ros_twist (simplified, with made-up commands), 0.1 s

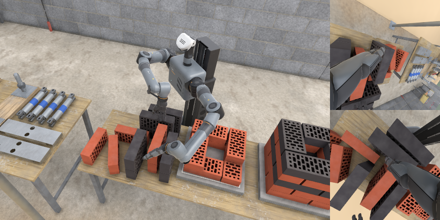R 440 285 333, 55 60 -58, -39 -42 -82, 28, tips 58 103 74, 33 142 97, 6 153 101, -22 144 97. L 583 446 366, 31 -95 -1, -25 -9 96, 28, tips 58 -103 74, 33 -142 96, 6 -153 101, -22 -144 97. Base. Camera 892 1165 1455, -35 -60 -72, -89 46 5

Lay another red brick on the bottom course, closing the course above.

right_twist: {linear: {x: -0.008, y: 0.007, z: -0.068}, angular: {x: 0.00, y: 0.00, z: 0.00}}
right_gripper: {position: 0.028}
right_thumb: {thumb_x: 0.000, thumb_y: 0.000, thumb_z: 0.000}
right_index: {index_x: 0.000, index_y: 0.000, index_z: 0.000}
right_middle: {middle_x: 0.000, middle_y: 0.000, middle_z: 0.000}
right_ring: {ring_x: 0.000, ring_y: 0.000, ring_z: 0.000}
left_twist: {linear: {x: -0.001, y: 0.003, z: -0.066}, angular: {x: 0.00, y: 0.00, z: 0.00}}
left_gripper: {position: 0.028}
left_thumb: {thumb_x: 0.000, thumb_y: 0.000, thumb_z: 0.000}
left_index: {index_x: 0.000, index_y: 0.000, index_z: 0.000}
left_middle: {middle_x: 0.000, middle_y: 0.000, middle_z: 0.000}
left_ring: {ring_x: 0.000, ring_y: 0.000, ring_z: 0.000}
cmd_vel: {linear: {x: 0.000, y: 0.000}, angular: {z: 0.00}}
